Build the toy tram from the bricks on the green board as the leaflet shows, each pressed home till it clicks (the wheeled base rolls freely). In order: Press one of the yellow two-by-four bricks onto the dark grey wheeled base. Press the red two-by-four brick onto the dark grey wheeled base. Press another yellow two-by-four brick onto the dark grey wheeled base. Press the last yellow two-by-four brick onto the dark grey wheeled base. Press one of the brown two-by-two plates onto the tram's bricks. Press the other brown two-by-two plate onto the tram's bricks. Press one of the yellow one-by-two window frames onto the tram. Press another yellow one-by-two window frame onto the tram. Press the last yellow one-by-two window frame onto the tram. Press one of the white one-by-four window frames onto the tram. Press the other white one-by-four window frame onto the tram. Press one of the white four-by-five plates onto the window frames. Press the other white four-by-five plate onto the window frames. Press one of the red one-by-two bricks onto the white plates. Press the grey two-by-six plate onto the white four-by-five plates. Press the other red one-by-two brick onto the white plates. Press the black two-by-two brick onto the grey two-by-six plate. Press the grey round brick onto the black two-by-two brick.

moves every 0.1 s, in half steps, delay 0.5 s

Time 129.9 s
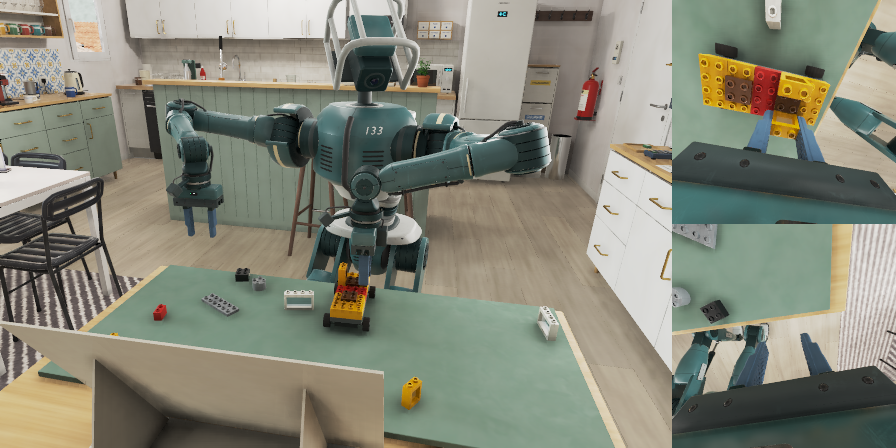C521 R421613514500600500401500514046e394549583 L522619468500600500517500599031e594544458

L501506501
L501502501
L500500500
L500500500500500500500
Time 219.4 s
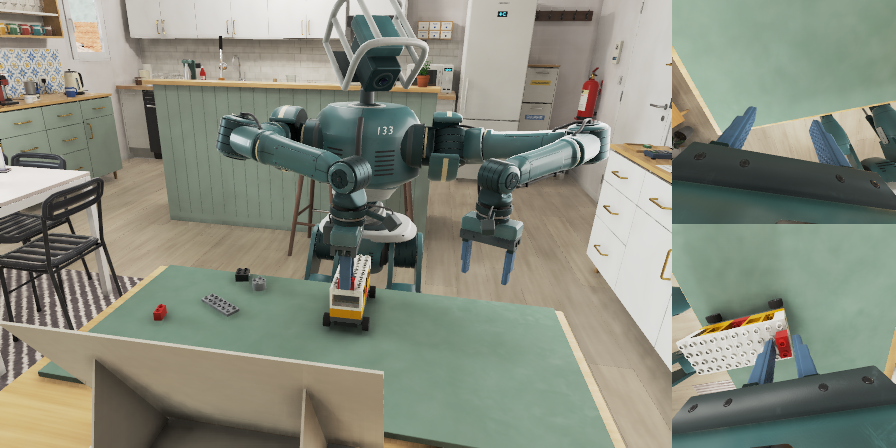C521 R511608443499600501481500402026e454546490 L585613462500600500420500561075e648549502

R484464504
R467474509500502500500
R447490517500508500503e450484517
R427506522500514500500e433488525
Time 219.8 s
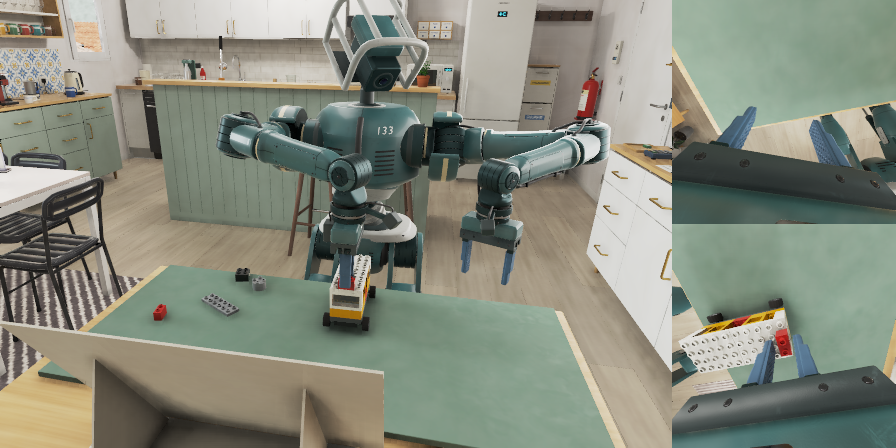C521 R511606443499600501481500402026e454546491 L585613462500600500420500561075e648549502

R413518528500518500500
R405526530500522500500
R400530532501526499500
R400532532501526499500
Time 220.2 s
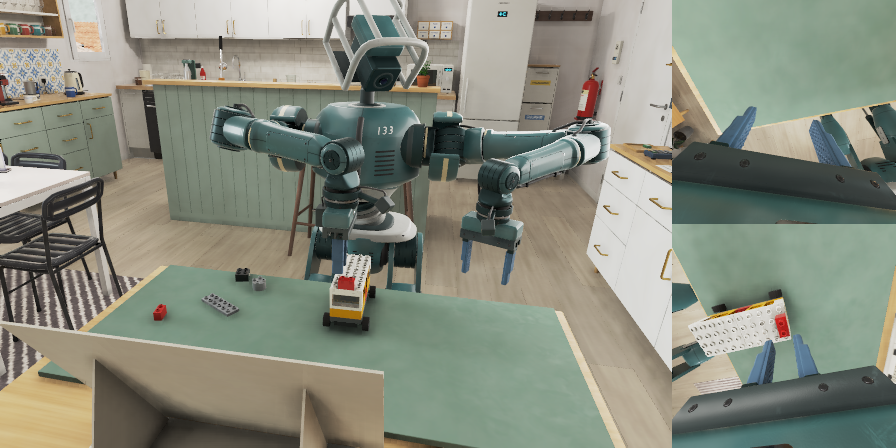C521 R506599445499600500480500402026e451542492 L585613462500600500420500561075e648549502

R400532532500526500500
R400532532500526500500
R402532530500526500500
R400534532500526500500e441512562
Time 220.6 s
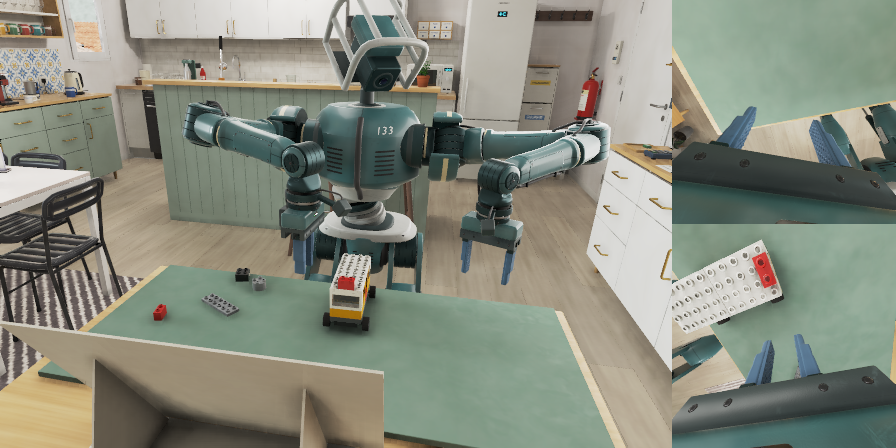C521 R487604451499600500466500406029e434541499 L585613462500600500420500561075e648549502

R407536530500522500500
R415540526500518500500
R434546521500512500500
R459548512500506500500
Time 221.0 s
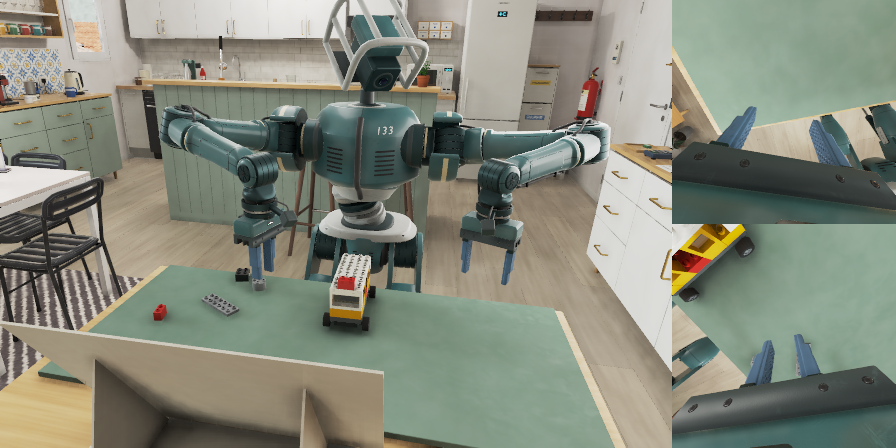C521 R466611457500600500448500415029e417545510 L585613462500600500420500561075e648549502

R479542507
R491532503
R499518501
hold
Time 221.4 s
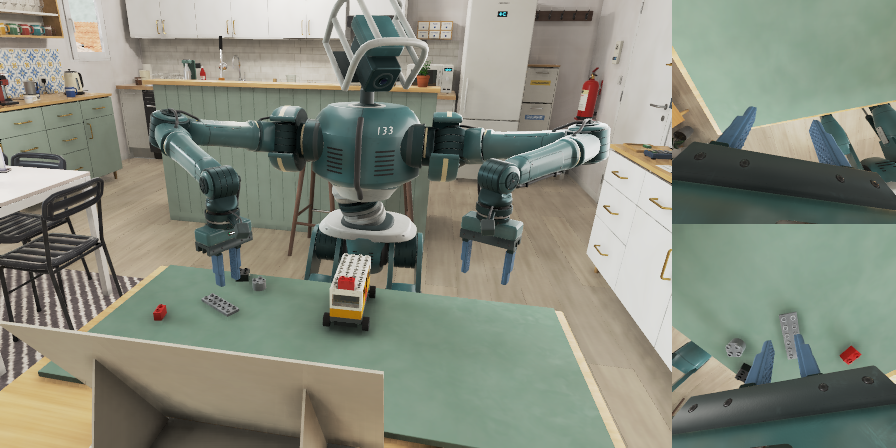C521 R447619463500600500436500423029e406549523 L585613462500600500420500561075e648549502

hold
R501500499
hold
hold
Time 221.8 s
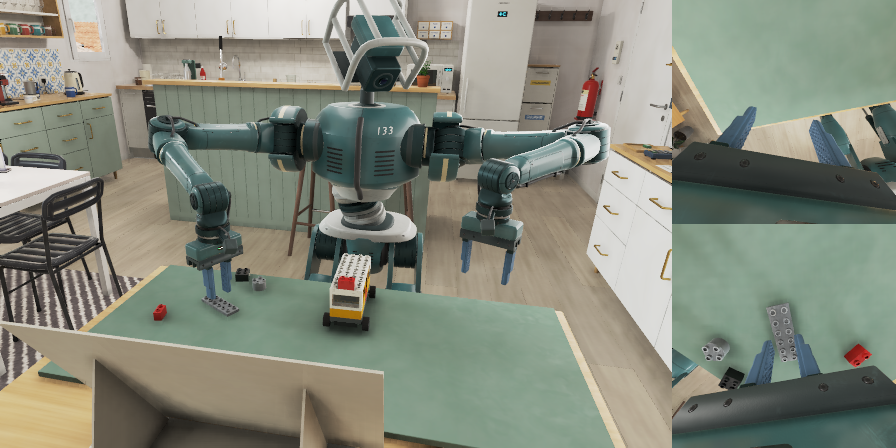C521 R442627465500600500434500424029e403553526 L585613462500600500420500561075e648549502

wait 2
R500502500
R500506500500502500500
R499512501500504500500
R497514500
R497516500500502500500
R500516500
R500514500
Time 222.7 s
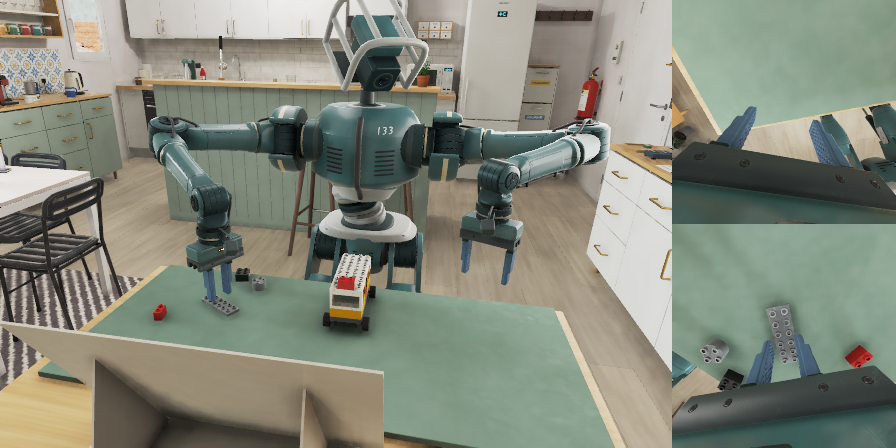C521 R443628465500600500435500424029e403553525 L585613462500600500420500561075e648549502

R500508500
hold
R500502500500500500484
hold
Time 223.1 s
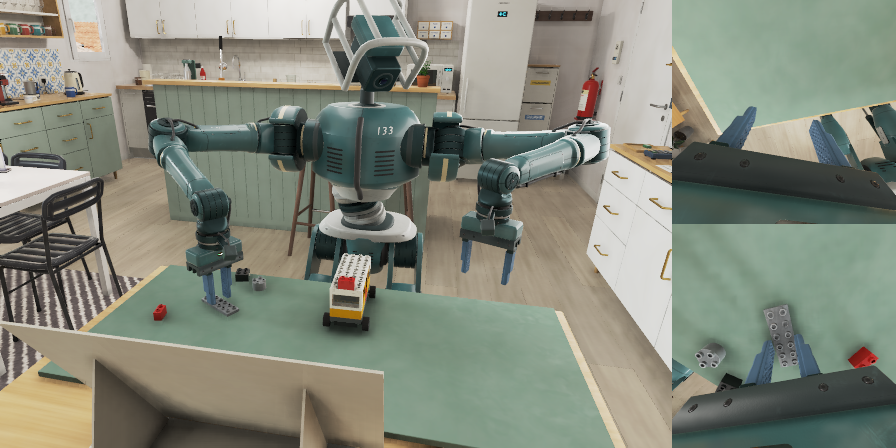C521 R442630465500600500433500426029e403554525 L585613462500600500420500561075e648549502

hold
hold
hold
hold
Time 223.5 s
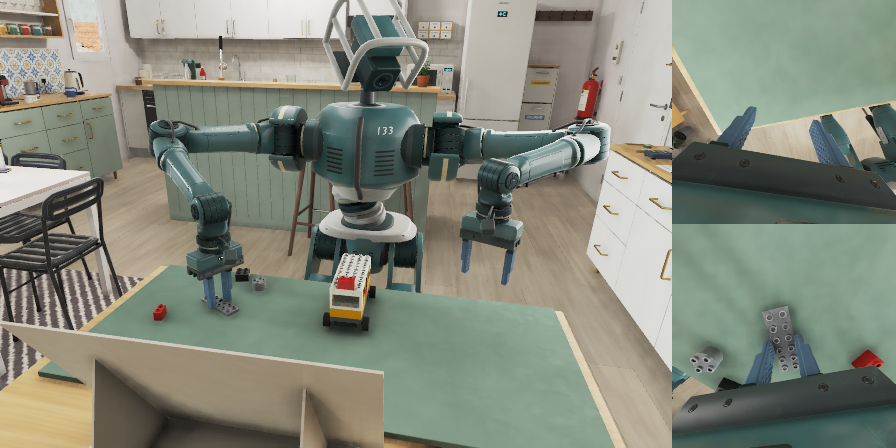C521 R442632465500600500433500426029e403555525 L585613462500600500420500561075e648549502

R500492500
R501482499
R513464499500504500500
R530454499500508500500e509470492
R552448497501518501500e519468476
R572448495501528501500e528472465
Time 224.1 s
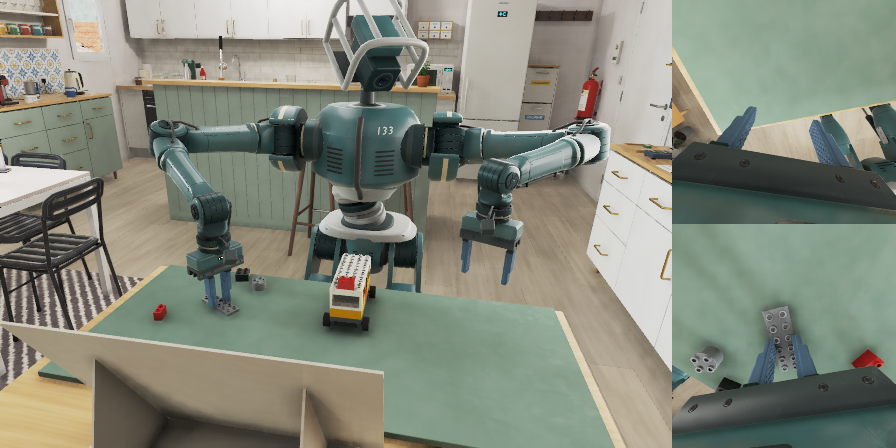C521 R442632465500600500433500426024e403555525 L585613462500600500420500561075e648549502

R589452495500538500500e536472457
R596454494500544500500e545470452
R602456494501548499500e553468449
R602460494501548499500
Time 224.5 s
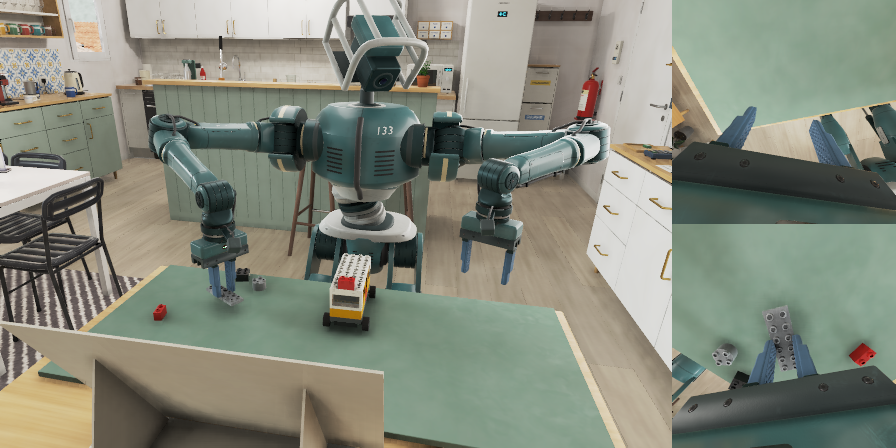C521 R447624465500600500430500429024e404552524 L585613462500600500420500561075e648549502

R601460495499548499500
R601458495499550499500
R602460494500550500500
R601460492500548500500
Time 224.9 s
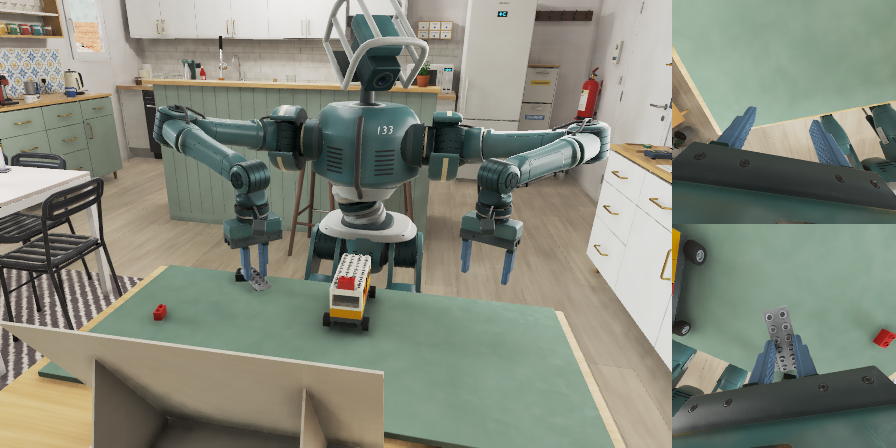C521 R466614463499600500412499452024e412545515 L585613462500600500420500561075e647549502

R595466495500542500500
R586474495499534499500
R574490496499524499500
R560504496500514500500e553494483
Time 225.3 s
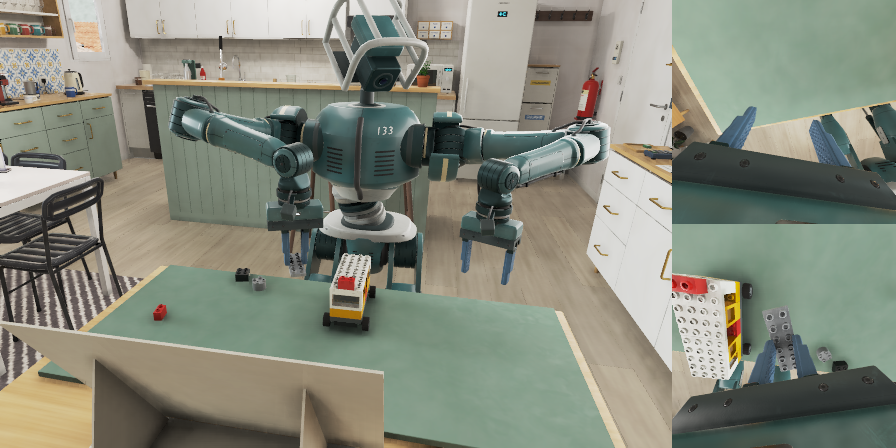C521 R488605462500600500401500486024e425539505 L585613462500600500420500561075e647549502

R538520497501506499500e534502487
R518532499
R506532500
R501524501
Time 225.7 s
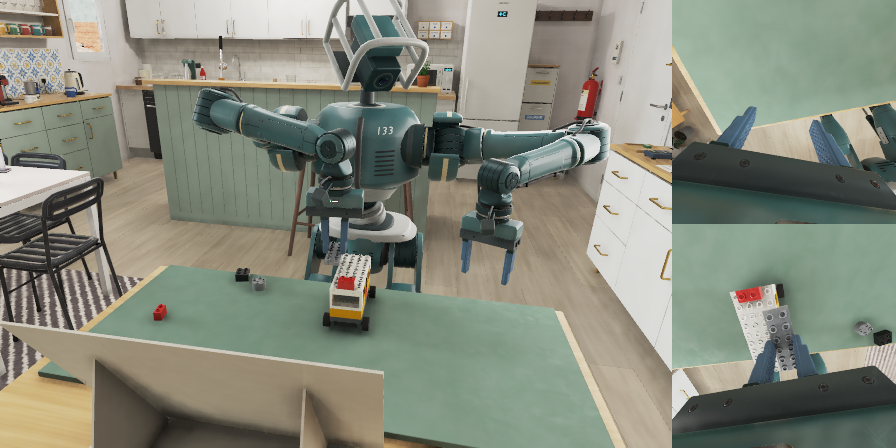C521 R507598461499600500401499515024e441534498 L585613462500600500420500561075e647549502

R500512500
hold
hold
R500500500
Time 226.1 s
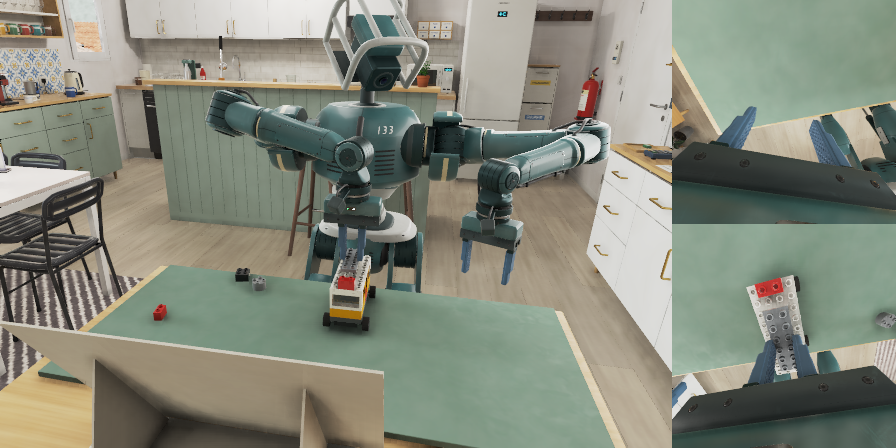C521 R514603461500600501402500519024e449535495 L585613462500600500420500561075e647549502

hold
hold
hold
R500504503499502501500
R500510503
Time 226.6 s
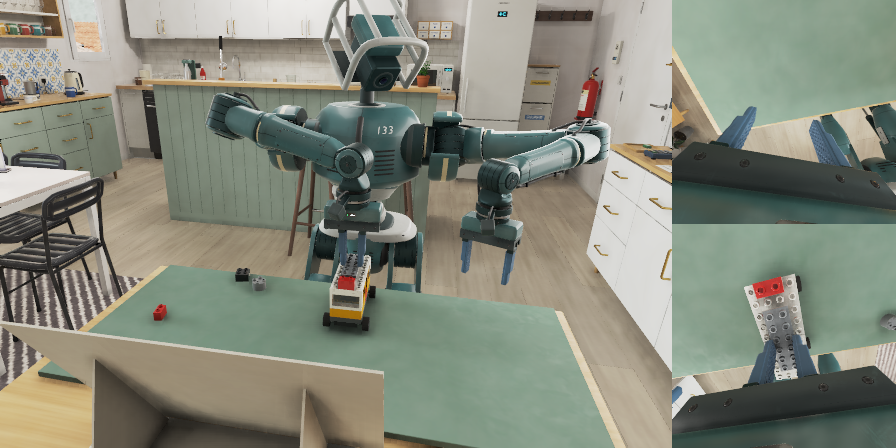C521 R514605461500600500402500519024e449536494 L585613462500600500420500561075e647549502

R500510500
R500508500
R503506500
R503506500500498500500
hold
R499506501500502500500
R499508501
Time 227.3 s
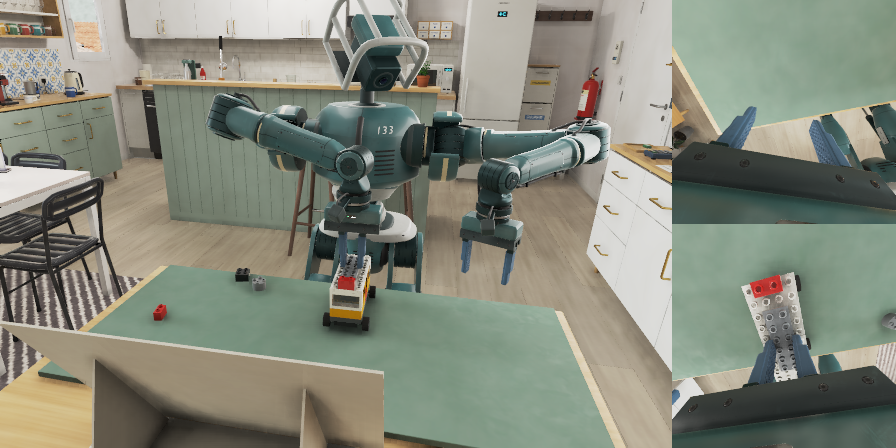C521 R514607461499600500402499520024e450536494 L585613462500600500420500561075e648549502

R500510500
R501516499500500500500
R500524500
R500530500
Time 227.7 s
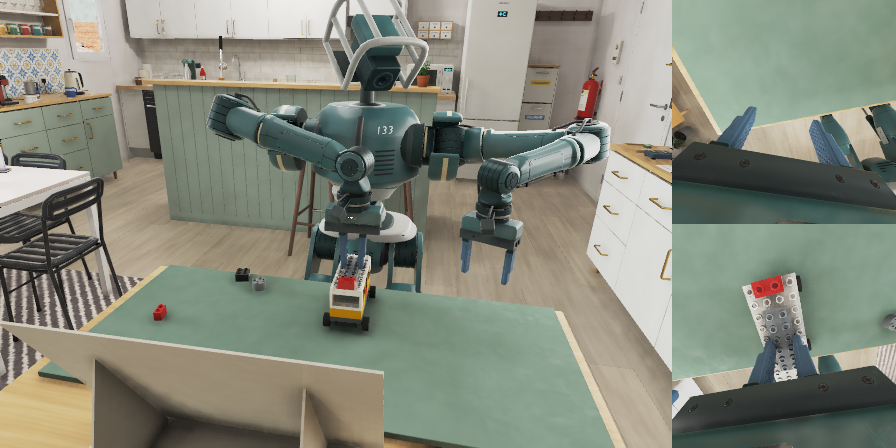C521 R515607461499600500402499519024e450536494 L585613462500600500420500561075e647549502

R500538500
R500544503
R500546503
hold
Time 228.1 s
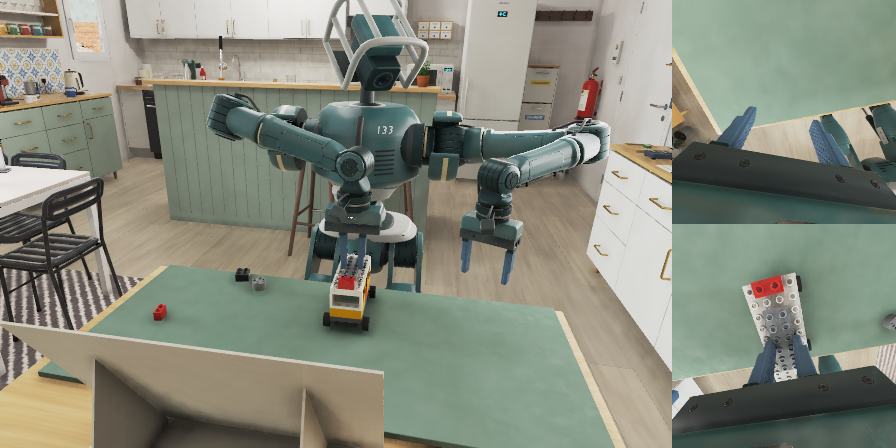C521 R515607461499600499402499519024e450537494 L585613462500600500420500561075e647549502

hold
R500532503
R500520503
R500510503
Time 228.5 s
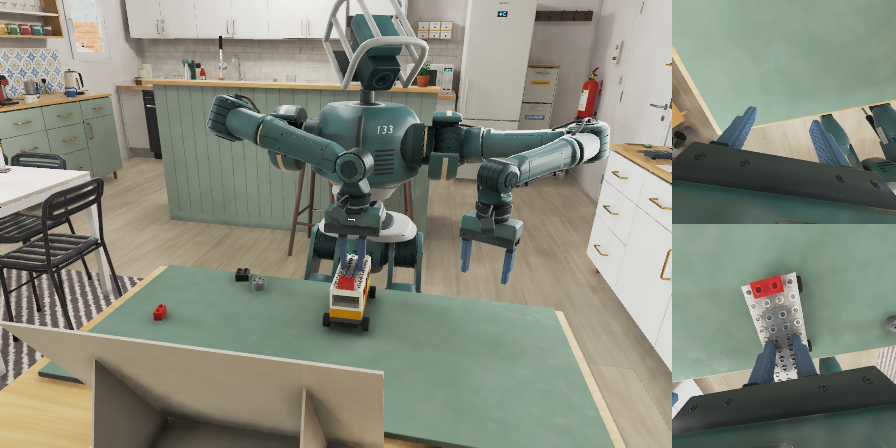C521 R514608461499600498402500519025e450537494 L585613462500600500420500561075e647549502

R500504503
hold
hold
hold
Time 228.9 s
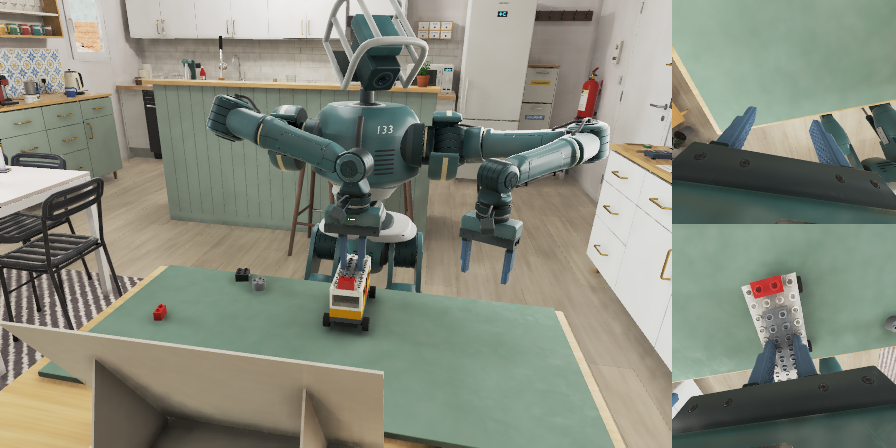C521 R515608461499600498402500519025e450537494 L585613462500600500420500561075e647549502

hold
R500504500500500500510
R500504500500500500505
hold
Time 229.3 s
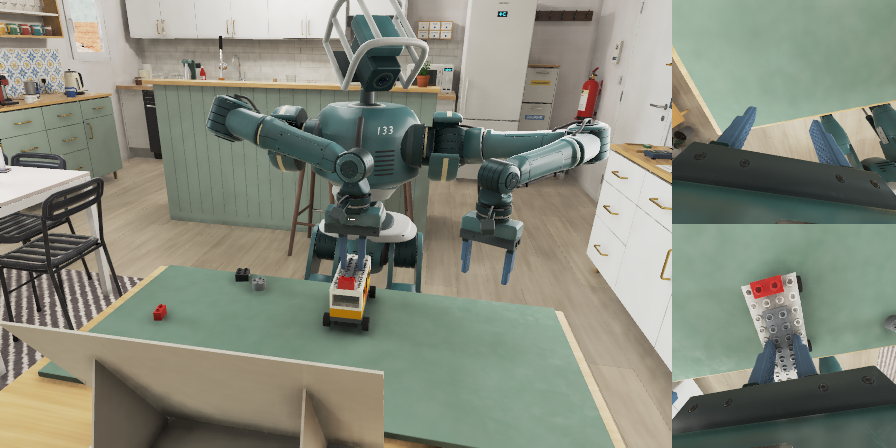C521 R515608461500600499402500519024e449537494 L585613462500600500420500561075e648549502

hold
R500500500
R500490500
R494480500
R484470498
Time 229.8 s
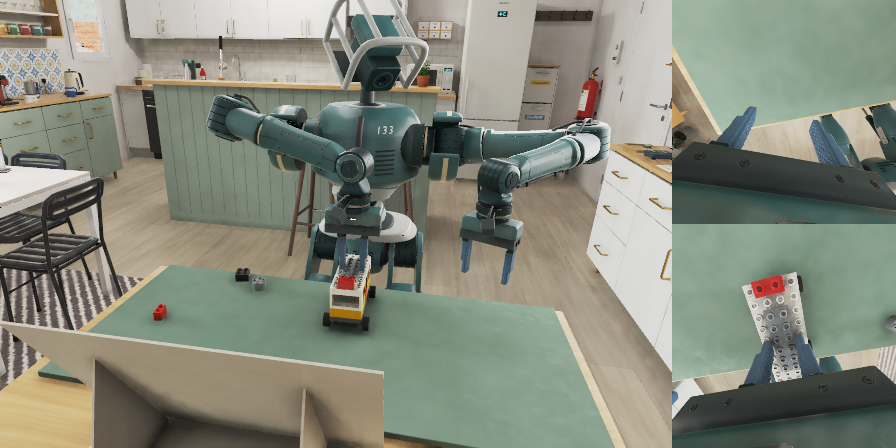C521 R515608461500600499402500519030e449537494 L585613462500600500420500561075e648549502

R465472498
R442482497
R421494495500498500500
R405504494501496501500
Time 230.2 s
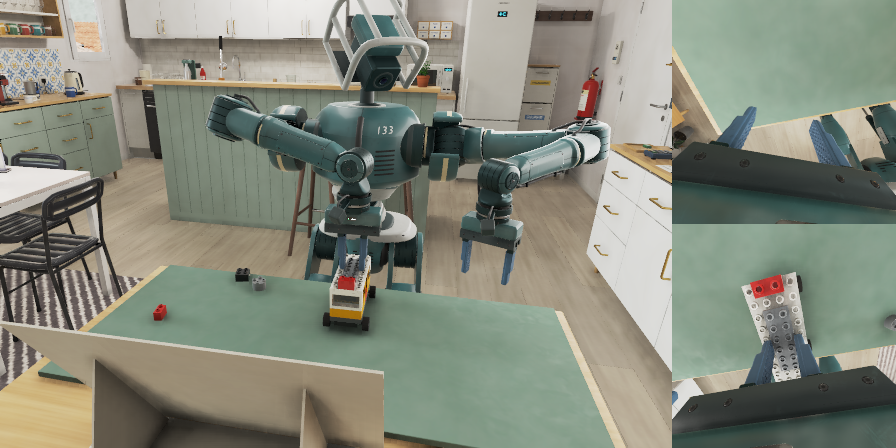C521 R515607461500600499402500519029e450537494 L585613462500600500420500561075e648549502

R398512492501494501500
R394516493500494500500
R391516493500494500500
R393516492500492500500
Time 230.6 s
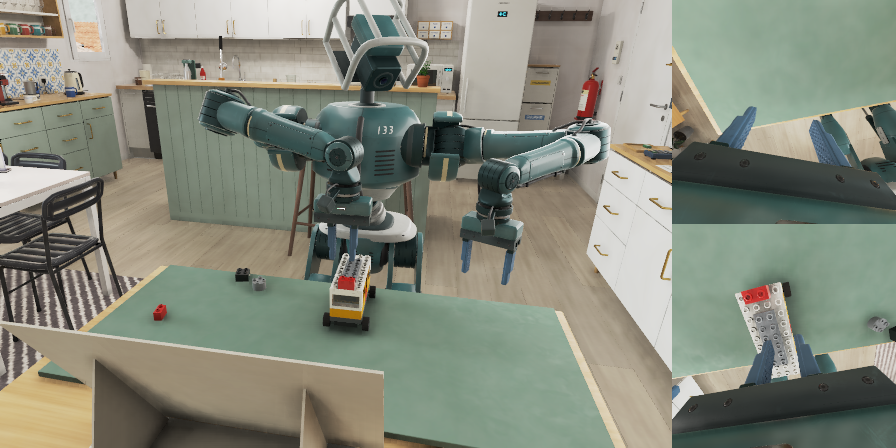C521 R508602461500600499402500519029e443534497 L585613462500600500420500561075e648549502

R396518492501492501500e447512543
R394516493501494501500
R394514493500494500500
R393516492500494500500
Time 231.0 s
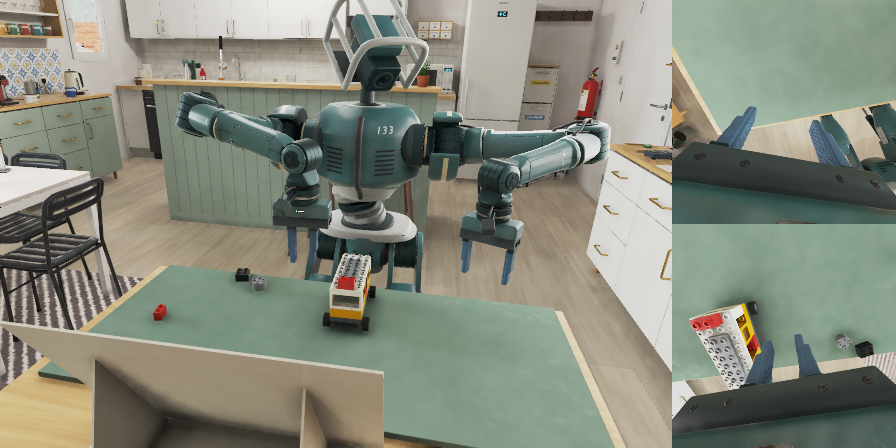C521 R486604459500600499401500516029e428537504 L585613462500600500420500561075e648549502

R396518492501494501500
R396516492500494503500
R394516493499494501500
R391518493500494500500
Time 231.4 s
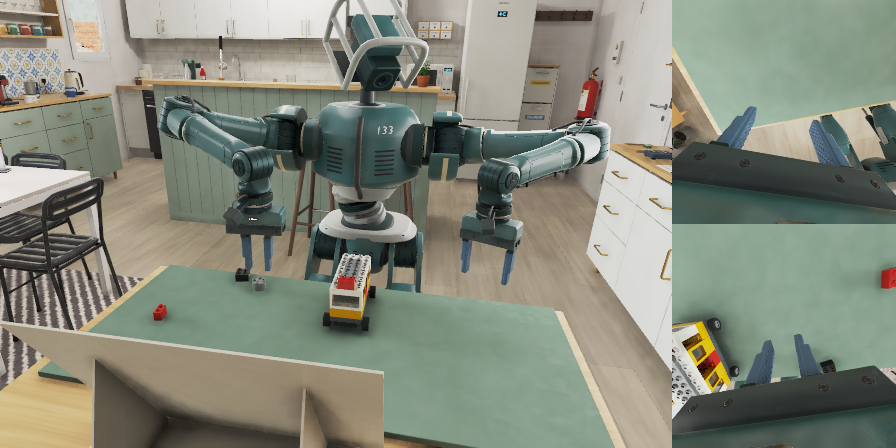C521 R463607457500600500401500510029e415540513 L585613462500600500420500561075e648549502

R401524492500494500500e485514519
R412530492
R434534494499498501500
R459540498
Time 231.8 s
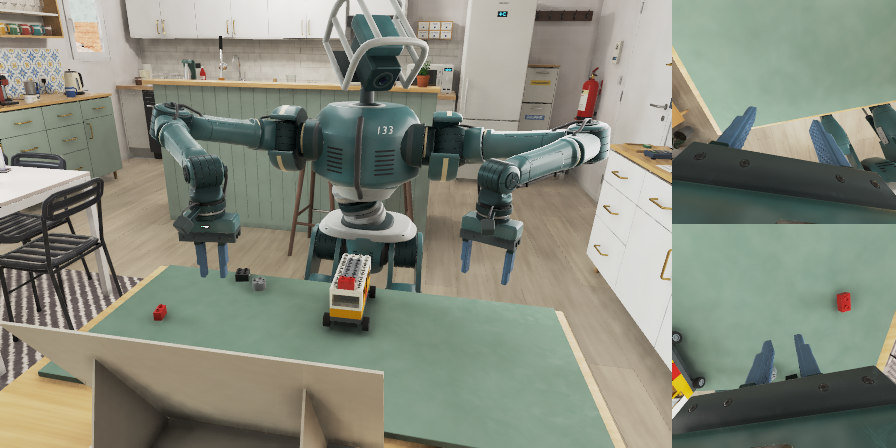C521 R441611456500600500400500506029e407545522 L585613462500600500420500561075e648549502

R480538500
R493530498
R500518500
hold
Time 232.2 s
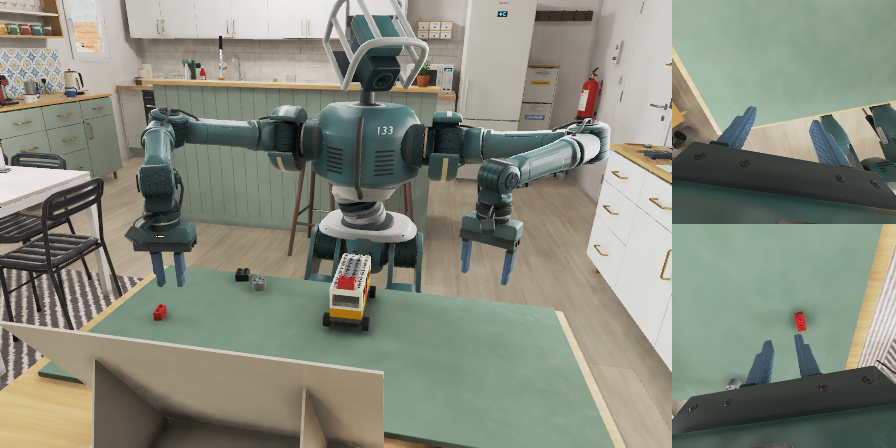C521 R419616454501600500400501502029e403549527 L585613462500600500420500561075e648549502

hold
hold
hold
hold
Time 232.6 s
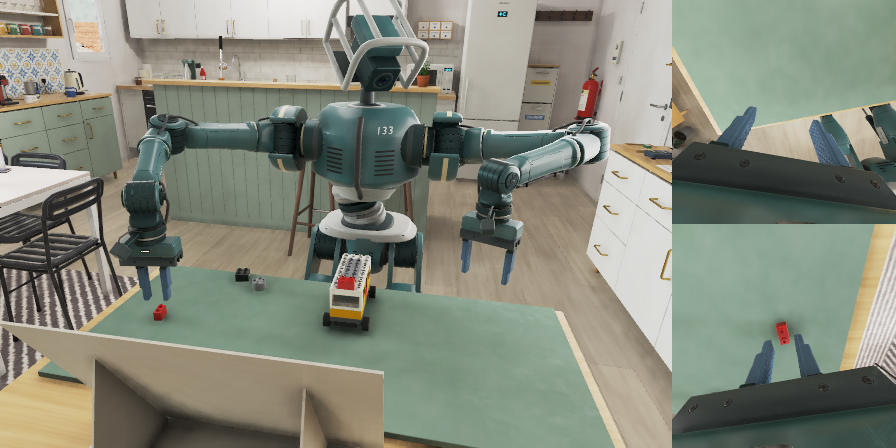C521 R413623454500600500400500501029e403552526 L585613462500600500420500561075e648549502

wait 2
R500504500
R500508500
R499516499503500500500
R499522499
R500526500
R500524500
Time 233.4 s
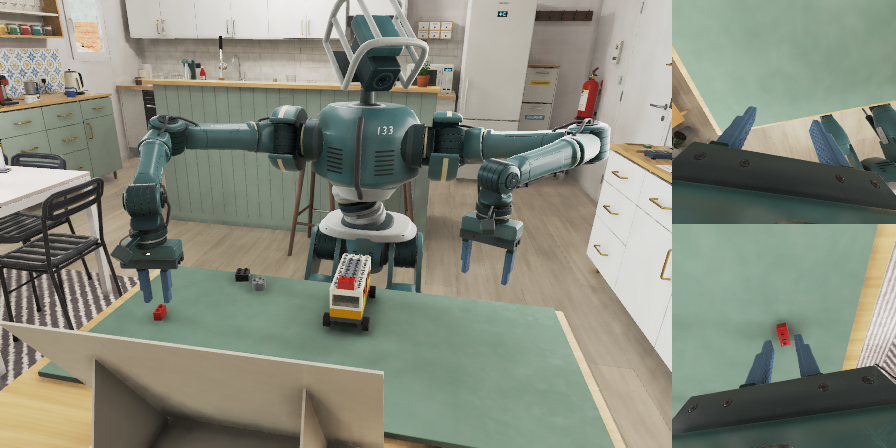C521 R414624454500600499400500501029e403553526 L585613462500600500420500561075e648549502

R500518500
R500512500
hold
R500502500
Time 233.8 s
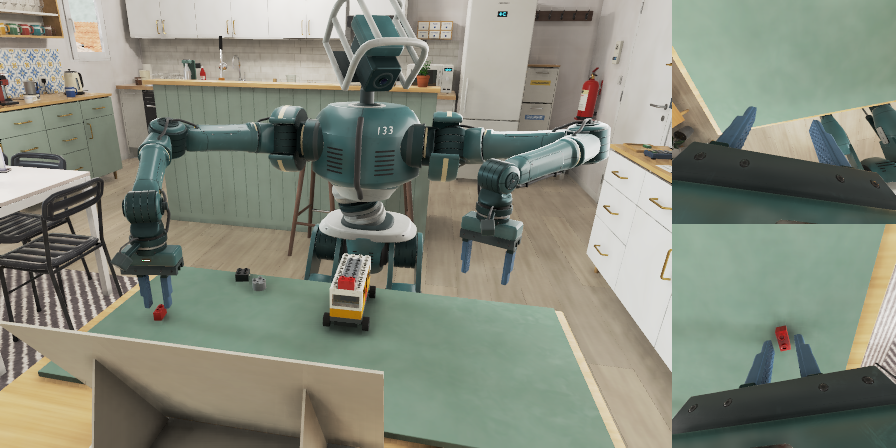C521 R413628454500600501400500502029e403554525 L585613462500600500420500561075e648549502

R500500500500500500470
hold
hold
hold
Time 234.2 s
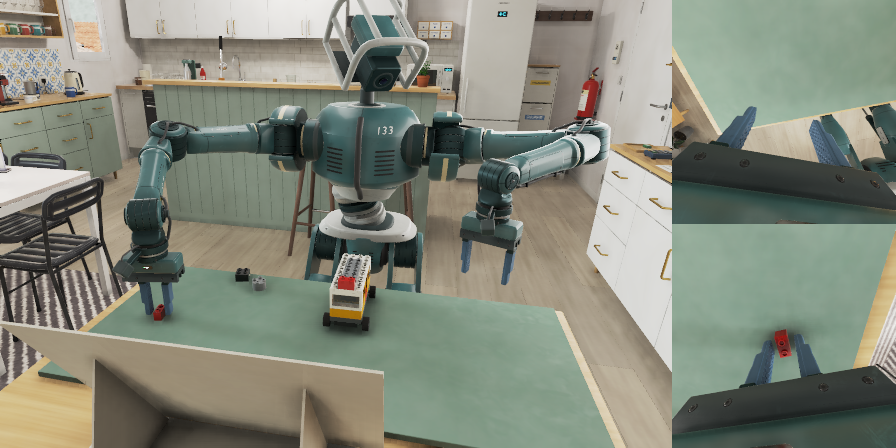C521 R413632454500600501400500501029e403556525 L585613462500600500420500561075e648549502

hold
hold
R500490500
R504480502
